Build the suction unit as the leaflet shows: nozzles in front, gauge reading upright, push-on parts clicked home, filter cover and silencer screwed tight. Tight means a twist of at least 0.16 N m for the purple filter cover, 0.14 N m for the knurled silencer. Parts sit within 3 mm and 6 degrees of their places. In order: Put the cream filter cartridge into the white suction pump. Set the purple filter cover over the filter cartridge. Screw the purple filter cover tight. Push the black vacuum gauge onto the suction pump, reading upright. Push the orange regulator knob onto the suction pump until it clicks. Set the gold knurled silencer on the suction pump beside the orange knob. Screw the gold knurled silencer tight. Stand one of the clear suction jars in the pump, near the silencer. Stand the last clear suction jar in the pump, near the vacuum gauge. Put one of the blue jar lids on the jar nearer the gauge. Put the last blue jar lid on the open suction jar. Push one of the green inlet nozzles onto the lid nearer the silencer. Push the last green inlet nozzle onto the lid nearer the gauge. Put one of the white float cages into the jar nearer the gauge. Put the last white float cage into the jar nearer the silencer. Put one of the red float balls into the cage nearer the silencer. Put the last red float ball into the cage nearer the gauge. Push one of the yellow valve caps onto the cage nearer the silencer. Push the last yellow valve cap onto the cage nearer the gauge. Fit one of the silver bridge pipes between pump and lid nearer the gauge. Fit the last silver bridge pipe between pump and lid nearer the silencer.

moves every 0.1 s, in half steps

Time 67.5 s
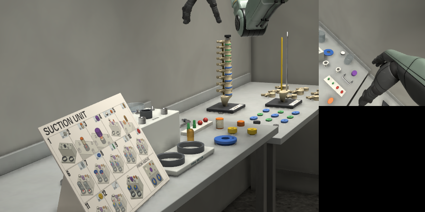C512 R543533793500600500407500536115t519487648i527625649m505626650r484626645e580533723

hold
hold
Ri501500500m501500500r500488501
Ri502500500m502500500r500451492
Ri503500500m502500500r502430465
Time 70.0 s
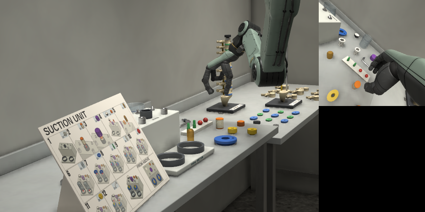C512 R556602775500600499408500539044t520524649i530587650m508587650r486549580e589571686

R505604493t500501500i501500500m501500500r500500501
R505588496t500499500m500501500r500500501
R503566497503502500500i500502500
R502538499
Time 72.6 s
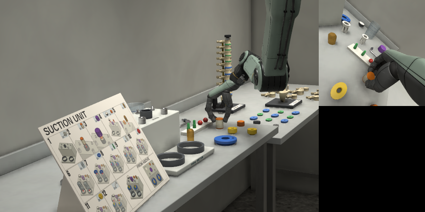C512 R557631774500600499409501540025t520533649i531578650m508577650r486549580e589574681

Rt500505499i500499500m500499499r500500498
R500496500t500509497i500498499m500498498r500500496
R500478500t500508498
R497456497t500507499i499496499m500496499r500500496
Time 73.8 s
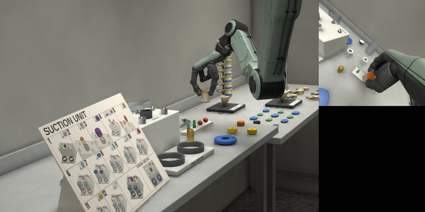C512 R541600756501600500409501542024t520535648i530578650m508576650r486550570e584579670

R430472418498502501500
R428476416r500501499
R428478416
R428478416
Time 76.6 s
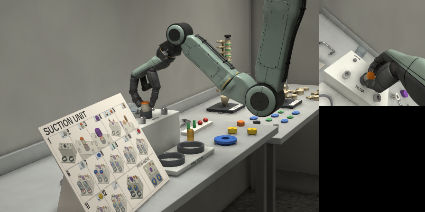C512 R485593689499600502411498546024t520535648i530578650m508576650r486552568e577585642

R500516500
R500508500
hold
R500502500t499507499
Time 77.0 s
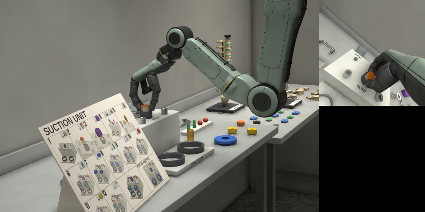C512 R485596689499600502411498546024t520534648i530578650m508576650r486552568e578585641

hold
hold
R500500500t500504499i500499500m500498499
Rt501500500i500501500m500500501
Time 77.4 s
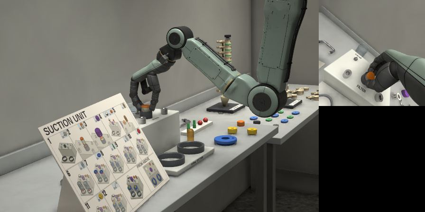C512 R485596689499600502411498546024t519534649i530578650m508576650r486552568e578585641

R500498500m500501500
Rt500499500i500501500
R500498500i500501500m500501500
R500492500t500499500i500502500m500501500
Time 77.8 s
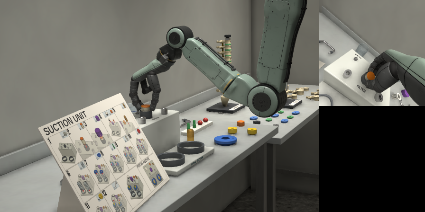C512 R485596689499600502411498546027t520532649i530579650m508578650r486552568e578585641

R500476500500502500500t500495500i500505500m500506500r500500501
R502460506500504500500t500492500i500508500m500510500r500498505
R508458528500506500500t500490500i500511500m500512500r500499506
R514464554500506500500t500489500i500511500m500511500r500499506
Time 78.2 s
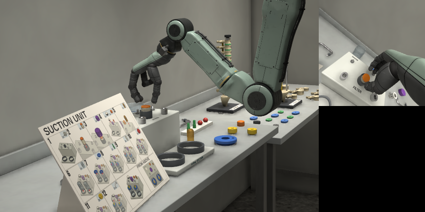C512 R486589691499600502413498549044t520525649i530588650m508588650r486550572e574584644

R521482580499508498500t500490500i500511500m500510500r500499506
R526502599499508498500i500506500r500498505
R529516604500508500500r500499504
R529522602500508500500
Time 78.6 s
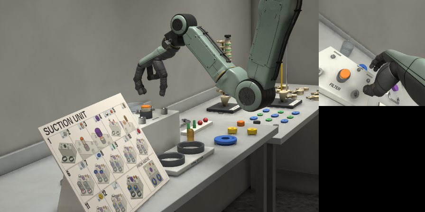C512 R491588711499600501416499554063t520515649i530597650m508597650r486548579e571582652

R529526602502508499500
R526530601502508499500
R526532601502508499500
R528532600503508500500
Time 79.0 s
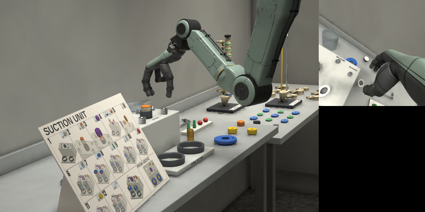C512 R498595734500600500419500558063t520515649i530597650m508597650r486549580e570580661

R529532602501510502500
R528532600500510500500
R528530600502508499500
R526532601503508500500
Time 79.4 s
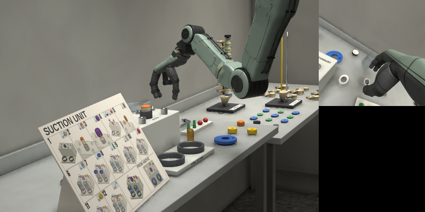C512 R504601756500600499423501564063t520515649i530597650m508597650r486549580e569576672

R526532601503508500500
R528532600503508500500
R526534599503510500500
R525538597503510500500
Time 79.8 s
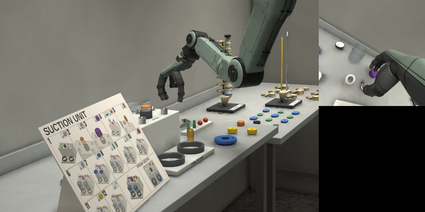C512 R510609779500600499427500569063t520515649i530597650m508597650r486549580e569569685

R523540591502508499500
R521542582502506499500
R515542561503506500500
R510538536503506500500
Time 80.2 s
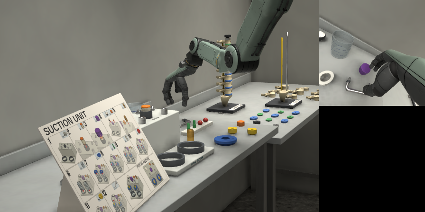C512 R515618797500600499431501572063t520515649i530597650m508597650r486549580e568560698

R503524516
R498508504
hold
hold
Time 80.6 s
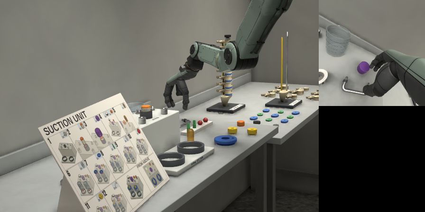C512 R515621799500600499432501573063t520515649i530597650m508597650r486549580e568559699

hold
hold
B503500500
B513500500
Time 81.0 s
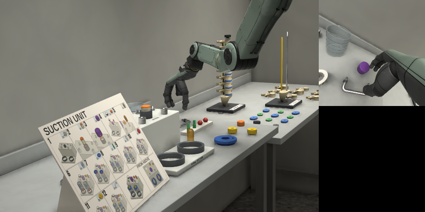C512 R515621799500600500432500573063t520515649i530597650m508597650r486549580e567559699

B525500500
B533500500
B533500500
B523500501
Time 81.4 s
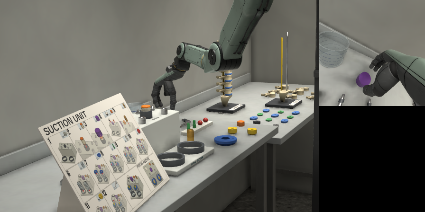C512 R501622804501600500432501573063t520515649i530597650m508597650r486549580e555559704

hold
hold
hold
hold
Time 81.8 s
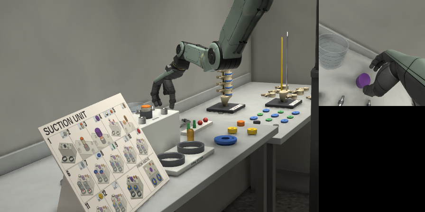C512 R502621804500600500432500573063t520515649i530597650m508597650r486549580e553559705

hold
hold
hold
hold
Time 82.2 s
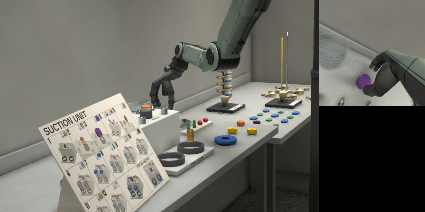C512 R501621804501600500432501573063t520515649i530597650m508597650r486549580e553559705

hold
hold
R500528500
R503550500500502500500
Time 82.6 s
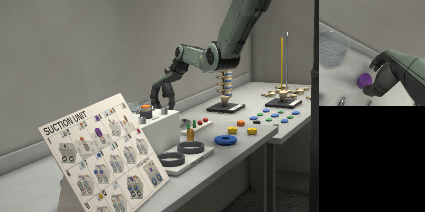C512 R501625804501600499432501573063t520515649i530597650m508597650r486549580e553559705

R504552499
R503540500
R500530500
R500518500
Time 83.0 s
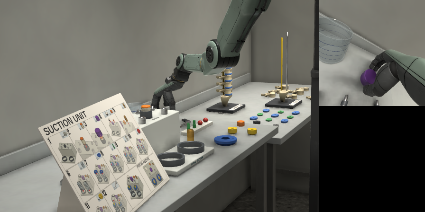C512 R501633804500600499432501574063t520515649i530597650m508597650r486549580e553557706

R500508500
hold
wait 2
Rt500503500i500498500m500498500
Rt500506500i500495500m500495500
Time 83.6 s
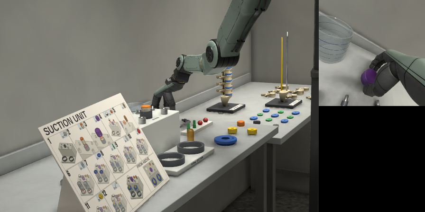C512 R501634804500600500432500574063t520515649i530597650m508597650r486549580e553557707

Rm500495500
Rt500505500i500495500m500495500
Rt500504500i500495500m500495500
Rt500504500i500495500m500495500
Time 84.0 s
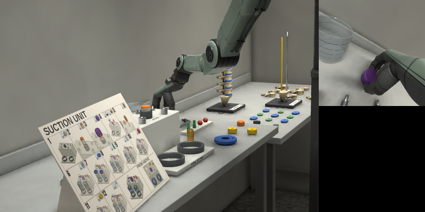C512 R501634804500600500432500574051t520521649i530591650m508591650r486549580e553557707

Rt500499500i500495500m500499500
Rt500504499i500499500m500499499
Rt500510498i500498499m500496498r500500497
Rt501517497i500495499m500493498r500500496
